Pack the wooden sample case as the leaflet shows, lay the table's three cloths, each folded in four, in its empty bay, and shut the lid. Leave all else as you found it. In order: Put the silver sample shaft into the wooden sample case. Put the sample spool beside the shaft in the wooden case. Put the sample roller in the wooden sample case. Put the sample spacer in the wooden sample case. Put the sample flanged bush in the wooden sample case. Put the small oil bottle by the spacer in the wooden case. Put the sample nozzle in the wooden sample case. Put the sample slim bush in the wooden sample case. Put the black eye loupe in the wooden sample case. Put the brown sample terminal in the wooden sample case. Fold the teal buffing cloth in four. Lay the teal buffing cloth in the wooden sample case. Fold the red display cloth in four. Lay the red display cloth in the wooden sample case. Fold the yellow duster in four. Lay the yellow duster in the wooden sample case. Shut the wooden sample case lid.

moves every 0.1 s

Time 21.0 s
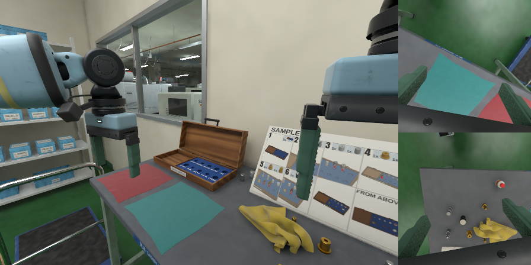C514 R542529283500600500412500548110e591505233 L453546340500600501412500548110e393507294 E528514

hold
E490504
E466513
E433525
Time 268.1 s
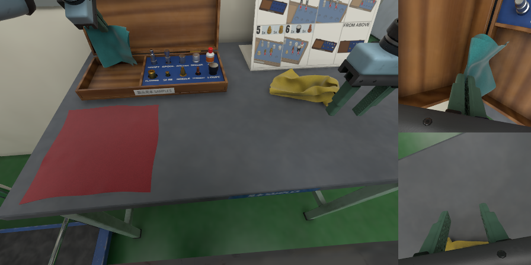C553 R576566309500600500400500503045e634527262 L430555388495580560507561421003e405520284 E496553

L501515487503500500500
L501514487502500500500
L501513486502500500500
L501512485
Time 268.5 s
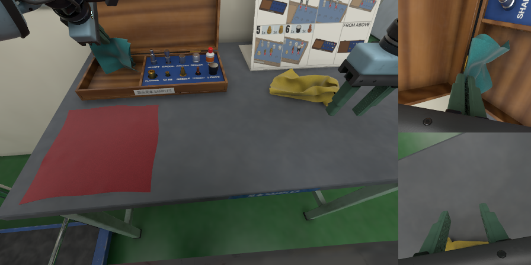C553 R576566309500600500400500503045e634527262 L430562382495577564506564424003e397521280 E496553

L501512484501500500500
L501512484501500500500
L501512484501500500500
L502512484e490498492
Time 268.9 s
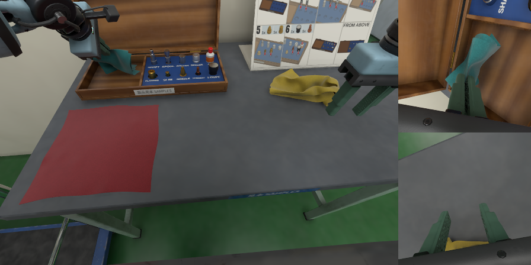C553 R576566309500600500400500503045e634527262 L431567375495576565507565425003e391522276 E496553

L502512484e490500492
L501512484e490503493
L501513484e491504494
L501513485e492502494
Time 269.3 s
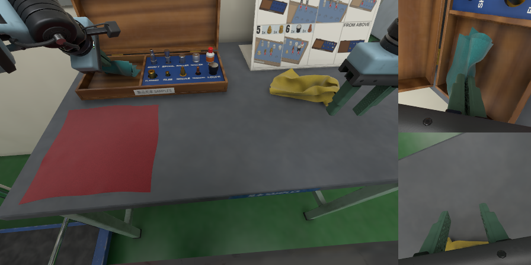C553 R576566309500600500400500503045e634527262 L431572368495576565507565425003e387523273 E496553

L501514486499500500500
L501513487
L501512489499500500500
L501510491499500500500
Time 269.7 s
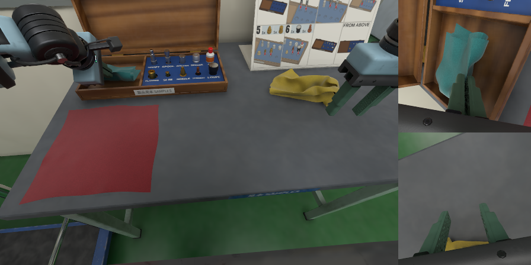C553 R576566309500600500400500503045e634527262 L432577363495576564506565424003e384524271 E496553

L501507493
L500505495
hold
hold
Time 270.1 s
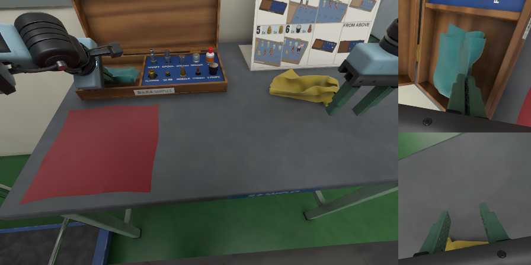C553 R576566309500600500400500503045e634527262 L432579361495577564506564424003e383525271 E496553

hold
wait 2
L500500500500500500517
hold
hold
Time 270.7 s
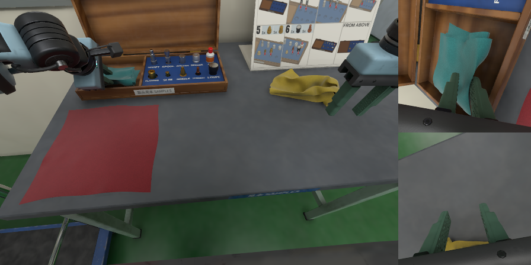C553 R576566309500600500400500503045e634527262 L432579361495577564506564424020e383525271 E496553

hold
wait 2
R497500500500502500500 L500496497
R493500500500504500500 L500492494
R489500500500506500500 L501486491
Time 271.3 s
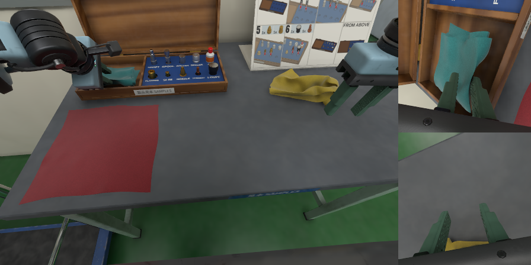C553 R575566309500600500400500506045e633526263 L432577360495577564506564424020e382524270 E496553

R485501500500509500500 L501483487
R480501499500512501500 L500478483
R476501499499514501500 L500477480499500500503
R473501500499515501500 L497480477495500499500
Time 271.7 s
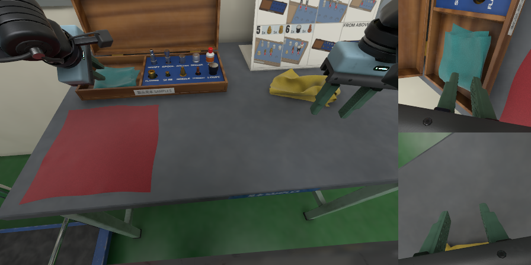C553 R567566309500600499403500522045e629525268 L432569353495577564506564424023e379521266 E496553

R472502500499516501503e485491515 L494487475491500499505e492490487
R472502499500516501500 L491494474488501498500e492492487
R473501499500516501500 L489499473487501498504
R473501500500516501500 L487502472486501498500
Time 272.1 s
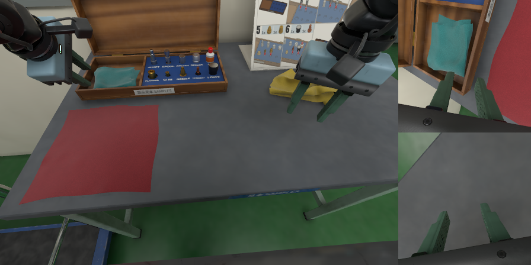C553 R555567309498600498411500545048e623522274 L428565342497586551507551414032e375518260 E496553

R472501500499516501500 L487502472485501498505
R472501499499516501500 L488502471485501498500
R472501499499516501500 L488502471485501498504e492508492
R473502500500516500500 L487501472485501498500
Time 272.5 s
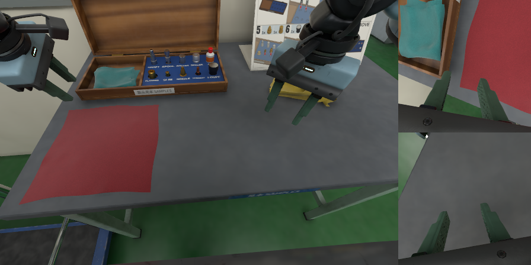C553 R544567309497600497422500563048e615519281 L424566331500594534507534406041e371520255 E496553

R473502500500516500500e480492512 L487502472485500498505
R473501500500516501500e481491510 L488501473486500498500
R475500499500515501500 L488501474487501498500
R478501499499513501500 L489501477489501499500
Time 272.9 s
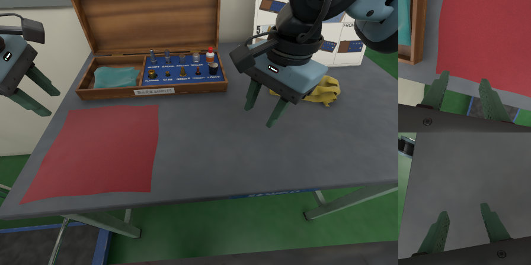C553 R532568309497600498441500581048e606516286 L418567318504599512506511401046e368521251 E496553

R482501500499510501503 L491501482490501499504
R487501500500507501500 L495500487493500499500
R492500500500505500500 L497500491495500499500
R496500500500503500500 L498500495
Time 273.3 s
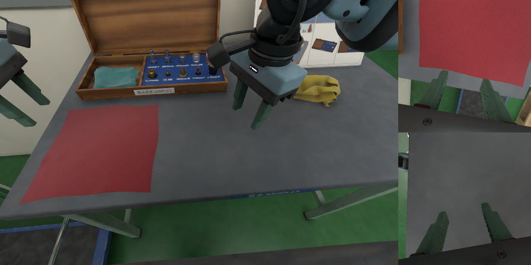C553 R526568309496600497452500588051e601515288 L415567311505600501506501400050e367522250 E496553

hold
hold
hold
hold
hold
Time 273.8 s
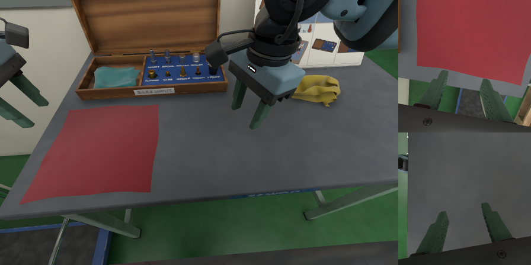C553 R525568309495600497453500588051e601515288 L415567311506600500506500400050e367522249 E496553

R495501500500501500500 L500501500
R490501500500502500500 L500502499
R483502500500504500500 L499503497
R477502500500506500500 L499504496
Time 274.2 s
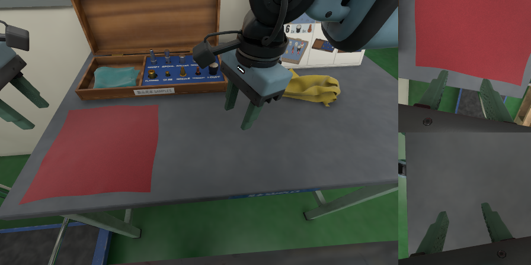C553 R520569309495600498457500590051e598515290 L414568310506600500506500400050e367523249 E496553

R469503500500508500500e472494509 L500506495
R464504500500509500500e469494509 L500507495
R461504500501510501500e465496509 L500508494500499501500
R459504500501510501500e463497508 L500508494
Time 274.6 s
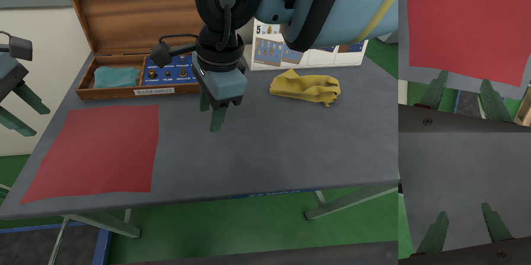C553 R507570309495600498468500595051e584513294 L415570308505600500506500400050e366524247 E496553

R459504500500510500500e461499507 L499508495
R459505500500510500500e460499505 L499508496
R459505500500510500500 L500509497
R460504500500510501500 L500509498
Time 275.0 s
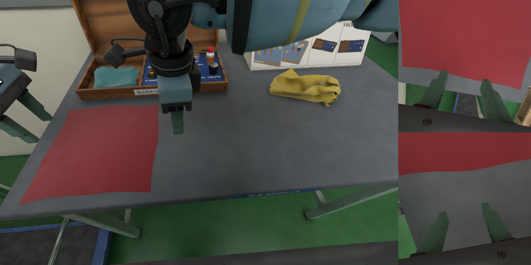C553 R487572310495600499484500599051e567512296 L414574306505600500507500400050e365525246 E496553

R461507500500509501500 L500510499
R465510499501507500500 L500509500
R471512499501504500500 L500508500
R478513499 L500506500
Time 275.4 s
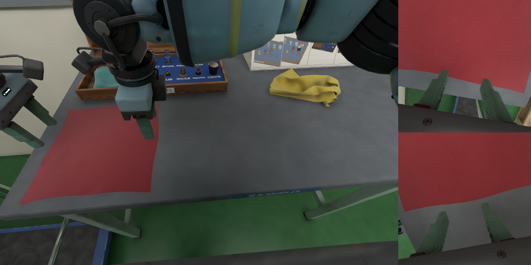C553 R473576310495600500493500600051e552515296 L414578306505600500507500400050e364527246 E496553

R486511499 L500504500
R491508499 L500503500
R495504500
hold
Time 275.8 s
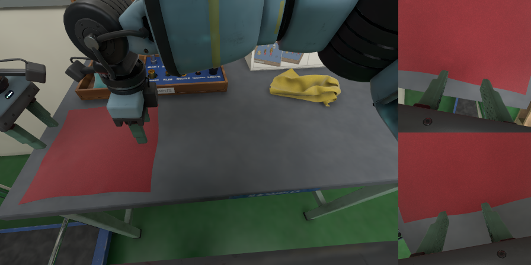C553 R470579309495600500493500600051e547517296 L414579306505600500507500400050e364527246 E496553

R500500500
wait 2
R500501500 L500502500
R500503501 L500504500
R500506501 L500506500
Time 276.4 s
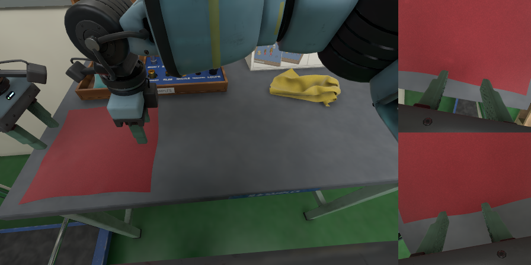C553 R470580309495600500493500600051e547518296 L414580306505600500507500400050e364528246 E496553

R500509501 L500508500
R500511500500500499500 L499511500500500501500
R500513501 L499513499e500500500
R500513501500500499500 L500513499500500501500
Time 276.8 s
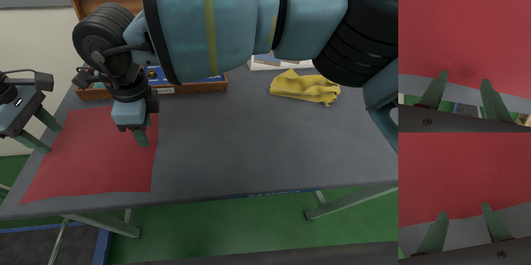C553 R470584310496600500493500600051e547520297 L414584306504600500507500400050e364529246 E496553

R500513501500500499500 L500512500
R500512500 L500511500
R500510500 L500509500
R500506500 L500507500
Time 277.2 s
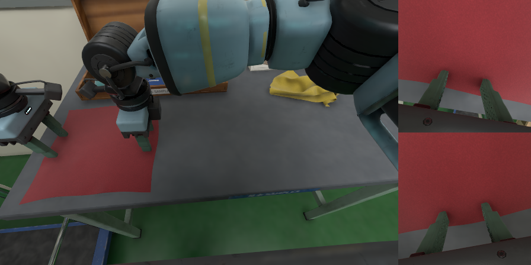C553 R470590310497600500493500600051e546523297 L414589306503600500507500400050e364530247 E496553

R500504500 L500505500
R500503500500500500497
R500503500500500500496
hold
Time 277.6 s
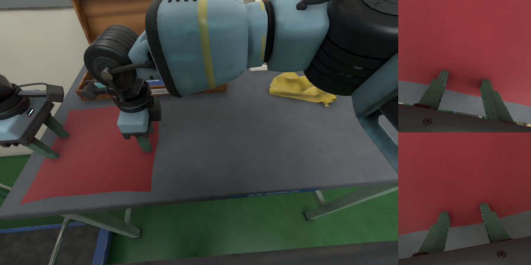C553 R470590310497600500493500600047e546523298 L414590306503600501507500400050e364530247 E496553

R500503501500500500503
hold
hold
hold
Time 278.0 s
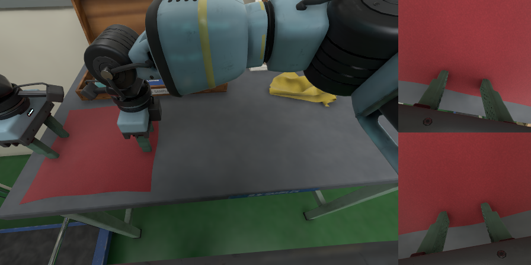C553 R470590310497600500493500600050e546523298 L414590306503600501507500400050e364530247 E496553

R500503501500500500494 L500502500500500500494
hold
L500503500499500500497
R500502500
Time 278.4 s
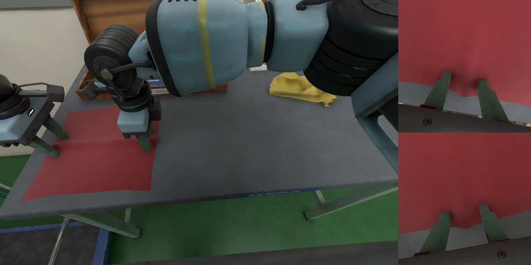C553 R470590310497600499493500600044e546523298 L414590306503600500507500400041e364530247 E496553

hold
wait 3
L499502500500500500503
hold
hold
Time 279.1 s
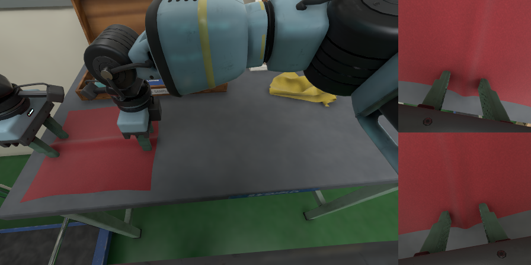C553 R470590310497600500493500600044e546523298 L414590306502600501507500400044e364530247 E496553

hold
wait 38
R500503500500500500494 L500502500500500500494
hold
R500503500500500500497
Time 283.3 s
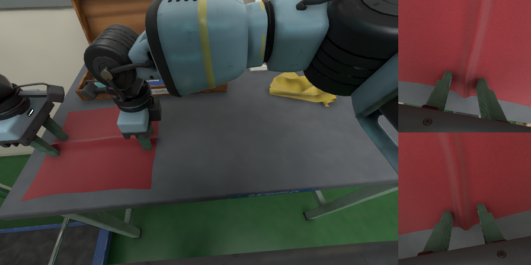C553 R470590310497600500493500600038e546523298 L414590306502600501507501400038e364530247 E496553

L500502501499500499497
hold
L500503500500500500500
hold
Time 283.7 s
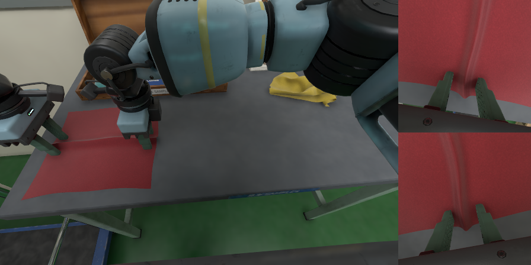C553 R470590310497600500493500600035e546523298 L414590306503600500507500400035e364530247 E496553

R500503501500500500496 L500502500500500500496
hold
hold
hold
R500502501500500500494 L500503500499500500494
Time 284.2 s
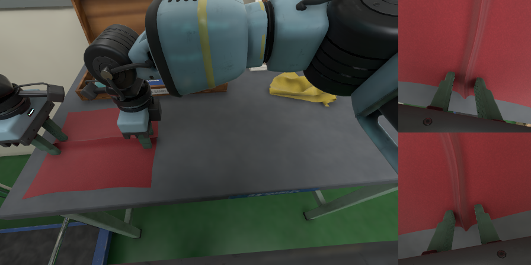C553 R470590310497600499493500600031e546523298 L414590306503600501507500400031e364530247 E496553

hold
hold
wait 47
R500503500500500500494 L499502500500500499494
hold
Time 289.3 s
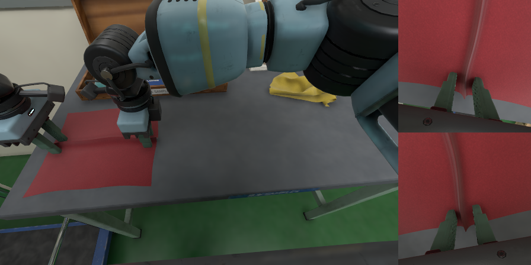C553 R470590310497600500493500600020e546523298 L414590306503600500507500400021e364530247 E496553

R500502500500500500497 L500503500
L500503500500500500497
hold
hold
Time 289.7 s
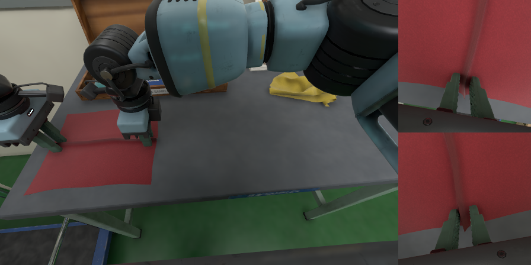C553 R470590310497600500493500600017e546523298 L414590306503600501507501400016e364530247 E496553

R500503501500500500496 L500502500499500500496
hold
R500502501500500500497
hold
